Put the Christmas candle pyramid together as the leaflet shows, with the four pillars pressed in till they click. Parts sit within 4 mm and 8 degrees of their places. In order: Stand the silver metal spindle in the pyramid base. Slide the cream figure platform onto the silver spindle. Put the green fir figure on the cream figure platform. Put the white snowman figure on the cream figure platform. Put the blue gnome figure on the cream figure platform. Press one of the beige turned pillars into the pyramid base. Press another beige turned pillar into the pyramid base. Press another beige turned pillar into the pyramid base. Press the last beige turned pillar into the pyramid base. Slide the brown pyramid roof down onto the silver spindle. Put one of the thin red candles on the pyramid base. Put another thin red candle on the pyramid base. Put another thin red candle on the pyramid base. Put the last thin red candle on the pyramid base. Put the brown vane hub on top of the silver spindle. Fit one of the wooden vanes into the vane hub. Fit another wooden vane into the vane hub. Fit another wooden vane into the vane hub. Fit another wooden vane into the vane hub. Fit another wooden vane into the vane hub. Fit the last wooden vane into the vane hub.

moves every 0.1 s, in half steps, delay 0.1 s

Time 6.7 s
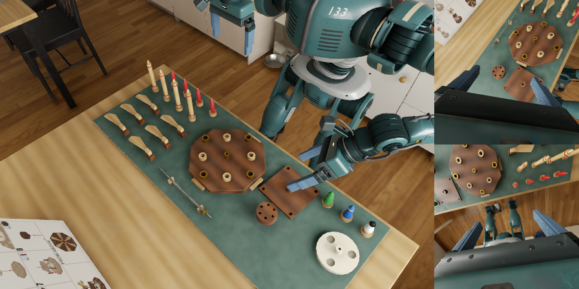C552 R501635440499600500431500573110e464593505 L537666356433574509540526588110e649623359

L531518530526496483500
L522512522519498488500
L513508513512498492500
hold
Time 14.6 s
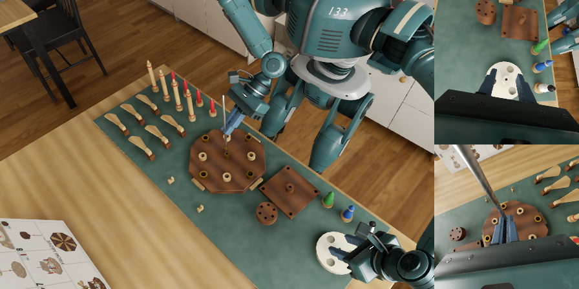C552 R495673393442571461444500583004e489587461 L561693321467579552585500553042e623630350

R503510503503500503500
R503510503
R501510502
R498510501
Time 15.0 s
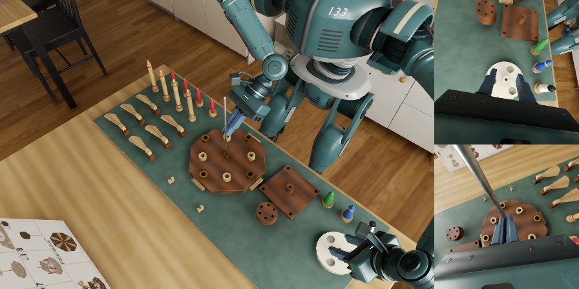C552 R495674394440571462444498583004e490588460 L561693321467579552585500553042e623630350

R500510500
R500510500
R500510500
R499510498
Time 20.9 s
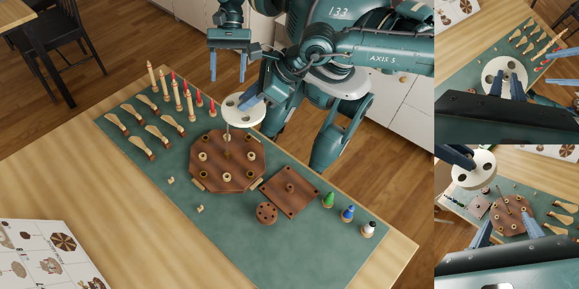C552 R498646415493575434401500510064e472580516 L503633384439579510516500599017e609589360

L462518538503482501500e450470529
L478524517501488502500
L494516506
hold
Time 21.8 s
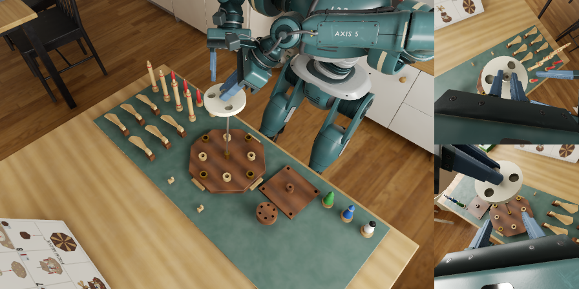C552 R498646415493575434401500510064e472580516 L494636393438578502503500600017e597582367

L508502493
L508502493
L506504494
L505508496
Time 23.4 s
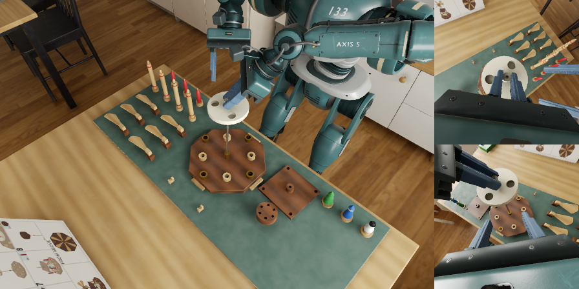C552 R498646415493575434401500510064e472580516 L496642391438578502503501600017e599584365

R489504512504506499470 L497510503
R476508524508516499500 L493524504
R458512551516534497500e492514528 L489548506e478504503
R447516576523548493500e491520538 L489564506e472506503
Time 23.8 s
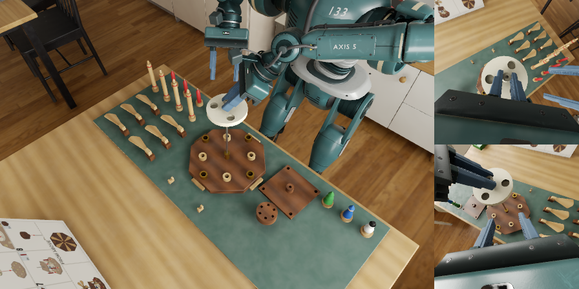C552 R494647418488577438402499518046e472580518 L494645392438578502503501600017e597584365

R441518597526558490500e488528548 L493574504e470512499
R441516605527560487500e491528551 L499576503e472518497
R440518608528564483500e487542552 L502580499e474530490
R438520606527564479500e487546552 L502580499e476550478
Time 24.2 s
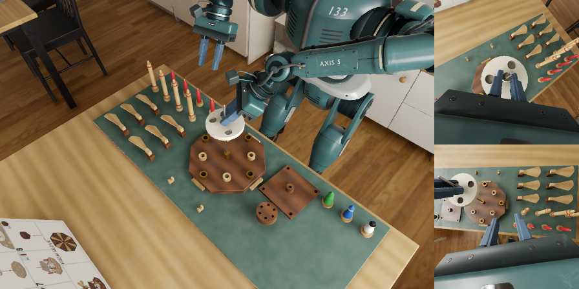C552 R481651441473589464420500561034e470588530 L493663392438578502503501600017e590588364

R433524599524564477500e485558551 L500578500e477558476
R429528594521564474500e487562550 L499578498e479556480
R424534585519564473500e488568546 L499578498e478554484
R422538578514564472500e491564538 L500572500e481552485
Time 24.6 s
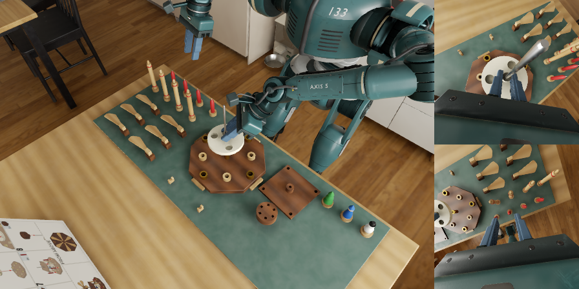C552 R466656460480597489455501589034e467601541 L493679392438578502504501600017e585600360

R418542566512564471500e493562532 L502556499e487542487
R415544555508560472500 L502536499e493532492
R411550543505548477500 L500516500e497514497
R410552533501532485500 L499504498e498502501
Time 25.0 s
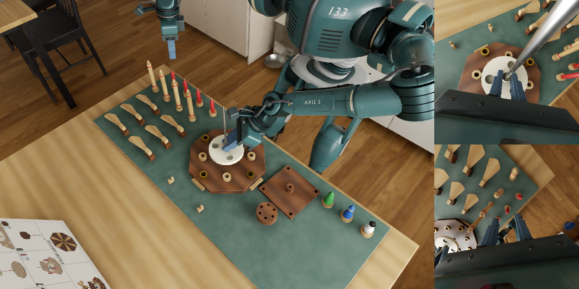C552 R451664471495600499492500600034e466610546 L493688392438578502504501600017e583607358

R411550524500516494500e490532495
R418546518e491522492
R437536512e492510488
R455522504e494502489
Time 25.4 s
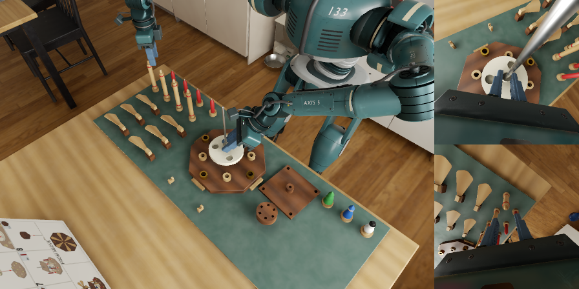C552 R434674476500600500502500600034e465615545 L493688392438578502504500600017e583607358

R477512501
hold
hold
hold
R499500498 L500500500
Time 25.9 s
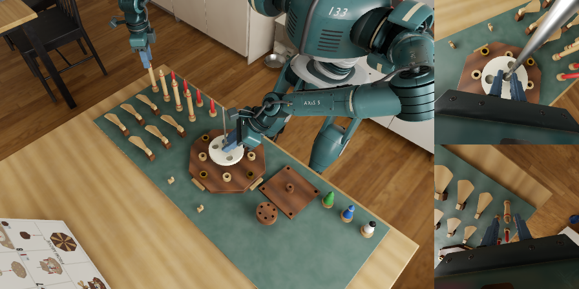C552 R430677476499600500502500600034e464616544 L493688392438578502504500600017e583607358

L501500502498500501500
L501504504496500501500
L503508503
L501512502
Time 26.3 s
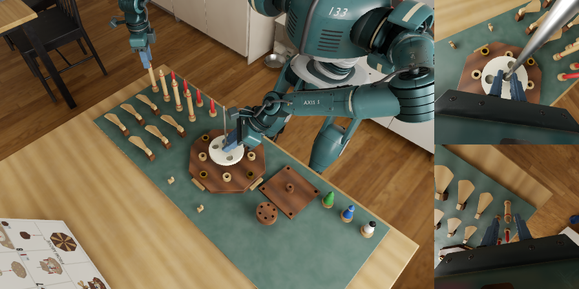C552 R430677476499600500502500600034e464616544 L494689393438578500503502600017e582608358

L500510500
L500508500
hold
L500502500
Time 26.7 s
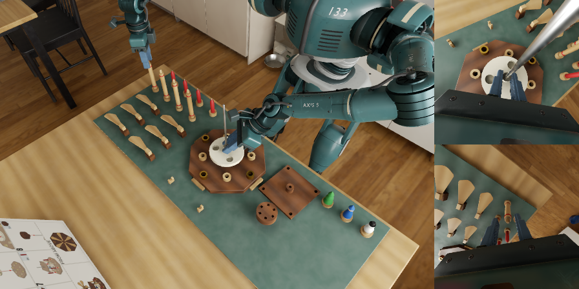C552 R430677476499600500502500600034e464616544 L494691393438578501504502600017e582609358

hold
hold
L500500500500500500515
hold
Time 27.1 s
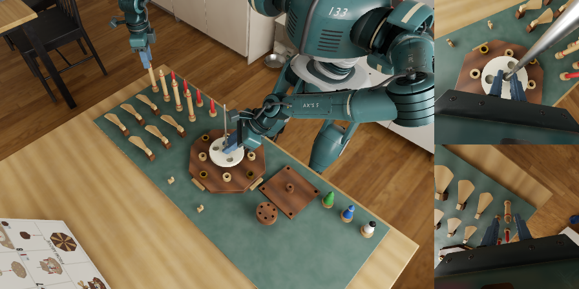C552 R430677476499600500502500600034e464616544 L494691393438578501504502600017e582610358

hold
hold
hold
hold
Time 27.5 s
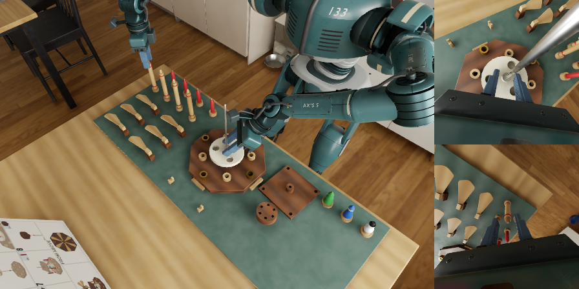C552 R430677476499600500502500600034e464616544 L494691393437578501504502600032e582610358

L504494501
L511488501
L518478498
L525470498500498500500
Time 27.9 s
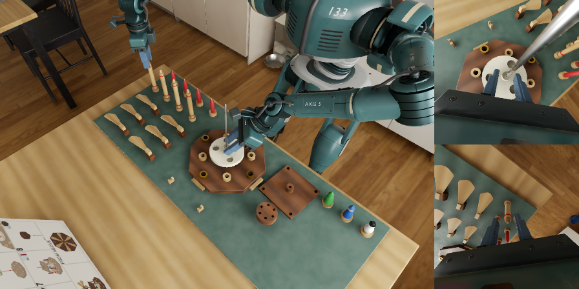C552 R430677476499600500502500600034e464616544 L495689393437578501504502600032e583609358

L539460490499488498500
L552452479501478496500e551464496
L567450461501468496500e566458498
L578454448501462496500e584472492
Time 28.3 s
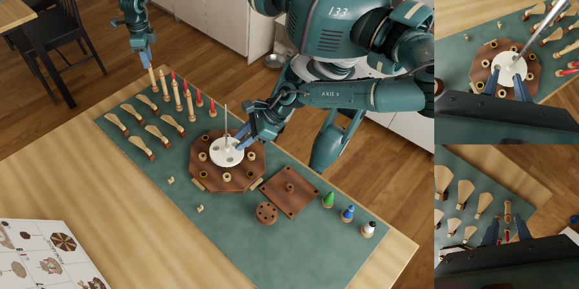C552 R430677476499600500502500600034e464616544 L506679388439579492490502599032e595601356

L584460435503460495500e597500488
L585466431502460493511e599510489
L586474428502460493500
L586478428503460495500e598528498
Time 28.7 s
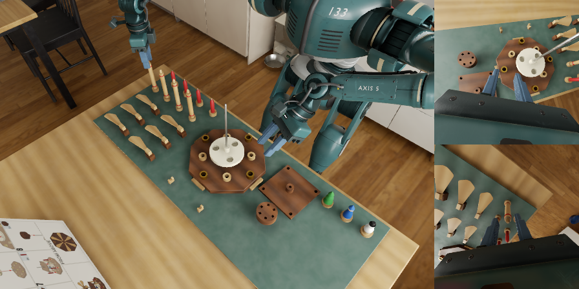C552 R430677476499600500502500600034e464616544 L524671375447581477462501592042e616602354

L588486428503460495500e597536502
L592492426503458495500e595540507
L593504430503458495500e588554512
L594518438503460495500
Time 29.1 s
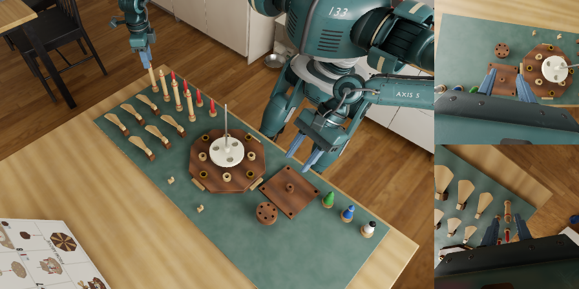C552 R430677476499600500502500600034e464615544 L542670360457583465437500577043e636611356

L589542450503460495500
L581560465503462495500
L563576486505462496500e521542506
L544582505505464496500e496534493
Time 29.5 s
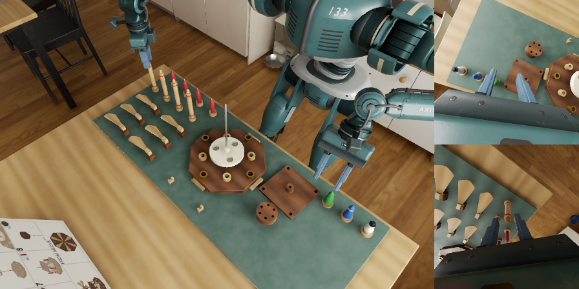C552 R430676476499600500502500600034e464615544 L559681353470585458418500557043e647621359

L525568513503472497500e481524487
L511544513502482499500
L502520508
hold
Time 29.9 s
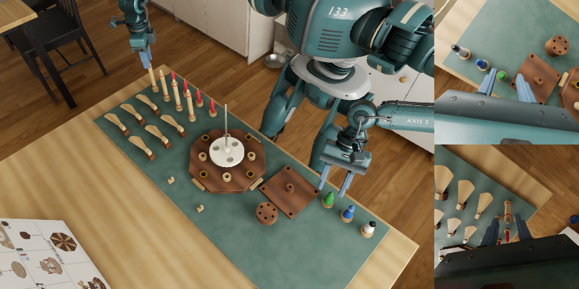C552 R430677476499600500502500600034e464615544 L562691355477586455411500545043e644624357

hold
L500500500
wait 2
L505510496499500498500
L509522495
L507534496499500498500
L505536496
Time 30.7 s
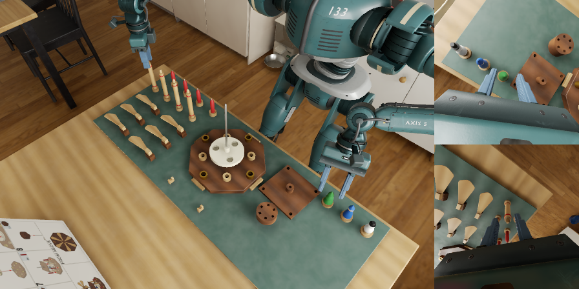C552 R430677476499600500502500600034e464615544 L563694355478587455411500545043e644625357

L502528499e495514497
L500516500e497512499
L500506500
L500502500
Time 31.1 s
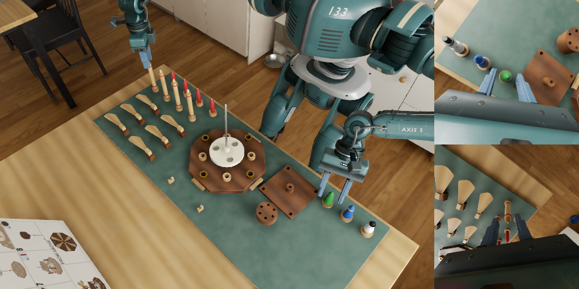C552 R430677476499600500502500600034e464615544 L564700354478587455411501545043e643628356

hold
L500500500500500500460
L500500500500500500460
L500500500500500500460
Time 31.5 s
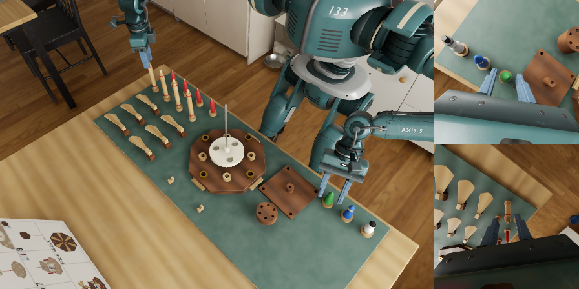C552 R430677476499600500502500600034e464615544 L564700354478587455411501545037e643628356

hold
hold
hold
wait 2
L500494500
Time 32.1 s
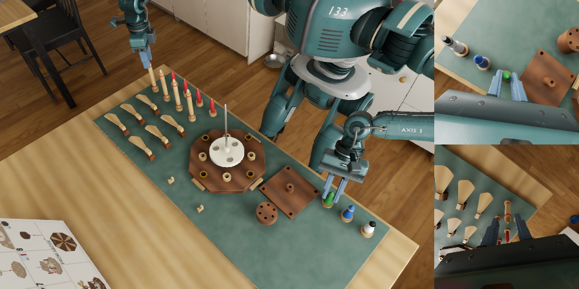C552 R430677476499600500502500600034e464615544 L564700354478587455411501545019e643628356

L500486500
L500474500
L498466501
L485458505500496500500
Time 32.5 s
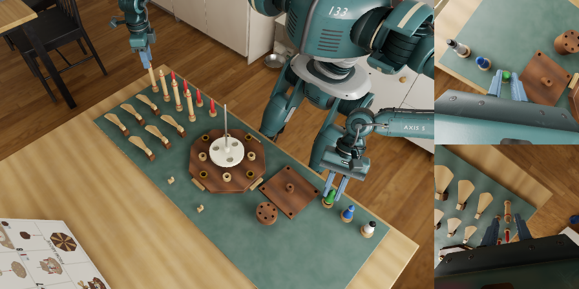C552 R430677476499600500502500600034e464615544 L564695354478587455411501545019e644627357

L470454512499490498500
L448448527499484498500
L434446542500480500500e381458469
L427448555498478501500e364454476
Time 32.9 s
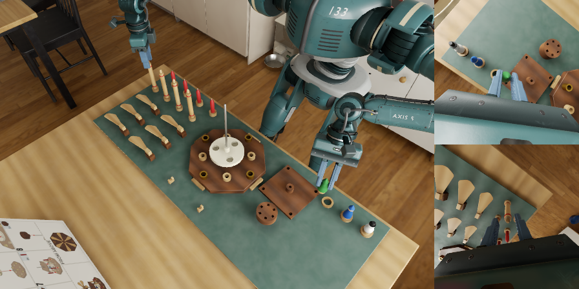C552 R430677476499600500502500600034e464615544 L556686358482587453407501537019e635623353

L425452560498478501500e360458488
L426456564500478500500e363466504
L425456566500478500500e366468516
L425460566500478500500e371472529
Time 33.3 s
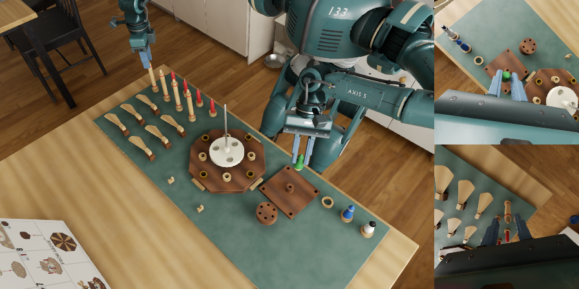C552 R430677476499600500502500600034e464616544 L539675373491586450402501519019e599613352

L423462567501478502500e378474539
L421466569501478502500e386464551
L421470569500478500500e392458564
L419474568500478500500e401452576
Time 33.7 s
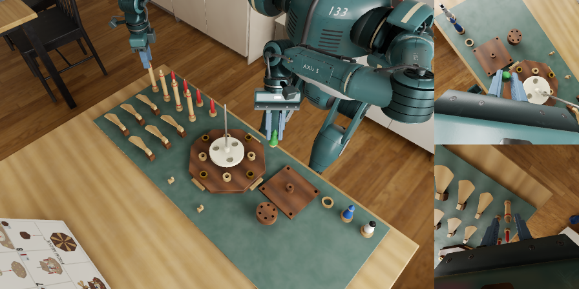C552 R430677476499600500502500600034e464615544 L522667387499586449400501503019e575606363

L416478567501480502500e409460582
L413484564501480502500e415478582
L412492560500478500500e420486591
L415506548498480501500e429500586
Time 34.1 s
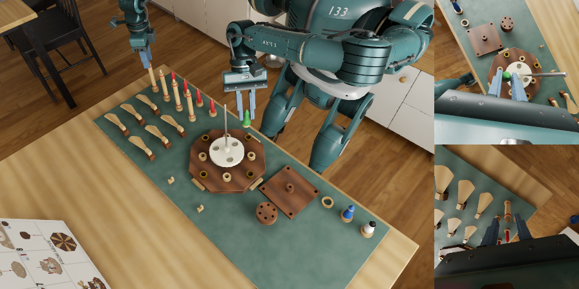C552 R430677476499600500502500600034e464615544 L507664399506586450401500489019e560601376

L418520533499482503500e439522572
L432542505501484502500e451540549
L448558481501484502500
L464566461499486503500
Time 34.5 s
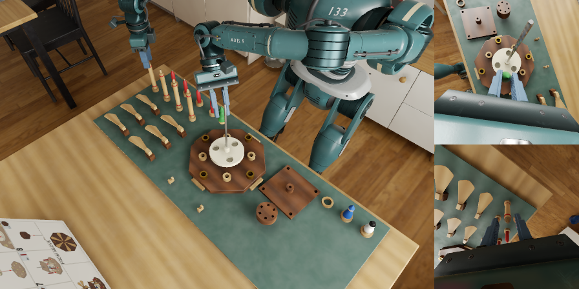C552 R430677476499600500502500600034e464616544 L491669404513586451403500475019e547604391

L480566452499488503500
L492554454500492500500
L497538465500494500500
L500520481
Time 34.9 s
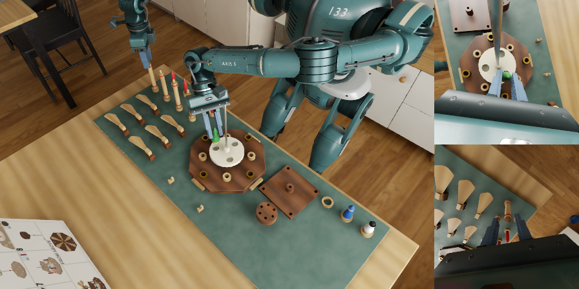C552 R430677476499600500502500600034e464616544 L487681395516586452405499468019e544614392

hold
hold
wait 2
L500502500502500499500
L500504500504500499500
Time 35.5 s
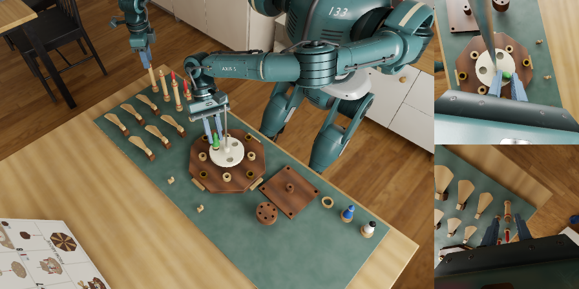C552 R430677476499600500502500600034e464616544 L487683394516586452406499467019e544615391

L500506500506500498500
L500508500
L500510500
L500512500
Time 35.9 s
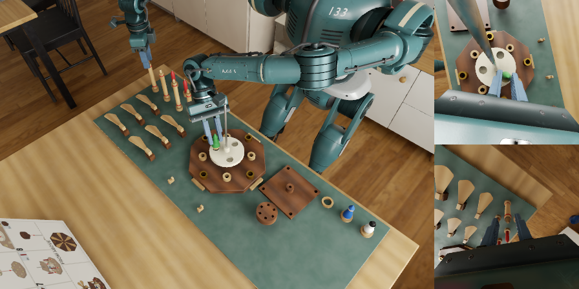C552 R430677476499600500502500600034e464616544 L487684394517587454406501467019e544617390

L500510500
L500510500
L500508500
L500500500
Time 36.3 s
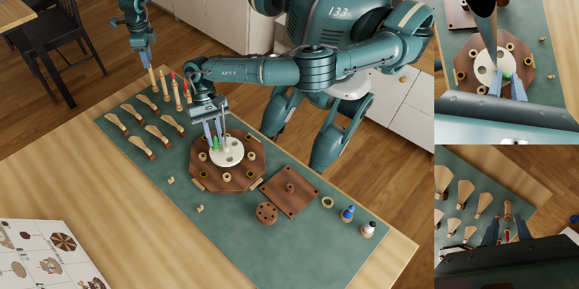C552 R430677476499600500502500600034e464616544 L487686394517587453406500467019e544617390

L502498499
hold
hold
hold
hold
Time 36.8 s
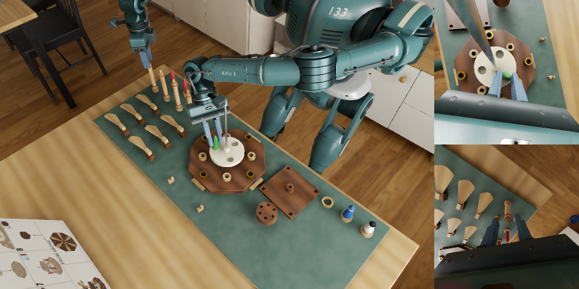C552 R430677476499600500502500600034e464616544 L487686394517587454406501467019e544617390

L500490500
L500482500
L500486500
hold
L500500500
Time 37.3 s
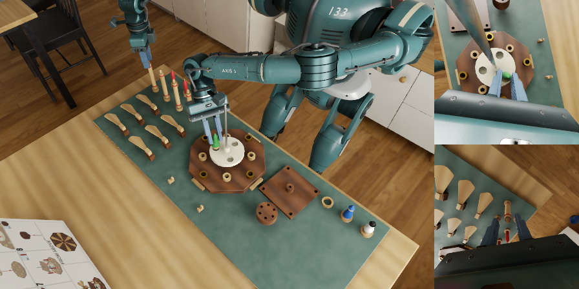C552 R430677476499600500502500600034e464616544 L487683394517587454406501467019e544616390

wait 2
L500502500498500501500
L502504499494500502500
L502506499494500500500
L499508498
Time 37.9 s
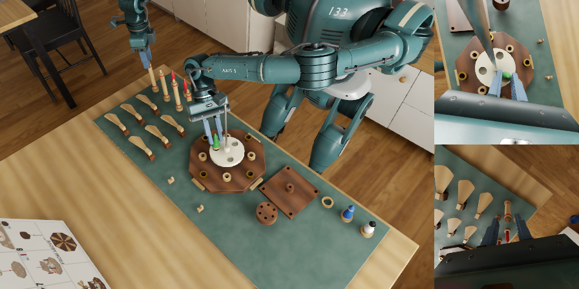C552 R430677476499600500502500600034e464616544 L488684394517586451406499467019e544616391

L499510498
L499510498
L500508500
L500508500
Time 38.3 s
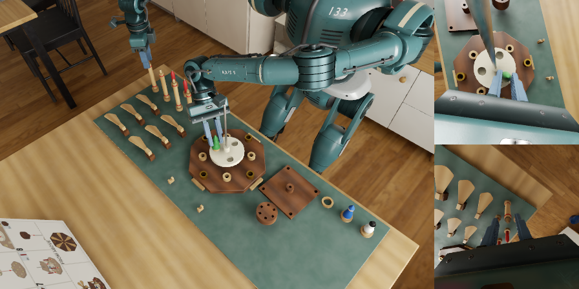C552 R430677476499600500502500600034e464616544 L487686393517585451406499467019e544617391

L500500500
hold
hold
hold
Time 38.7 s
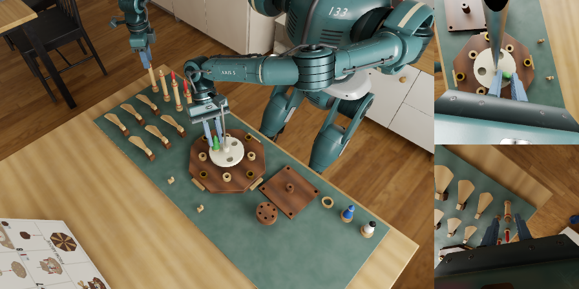C552 R430677476499600500502500600034e464616544 L487685393517585451406500467019e544618391

hold
hold
L502490499
L502482499
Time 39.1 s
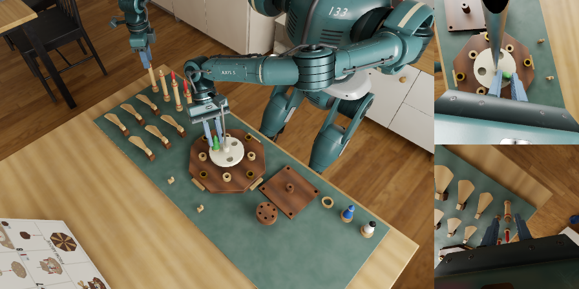C552 R430677476499600500502500600034e464616544 L487685393517585451406500467019e544617391

L500484500
hold
hold
hold
hold
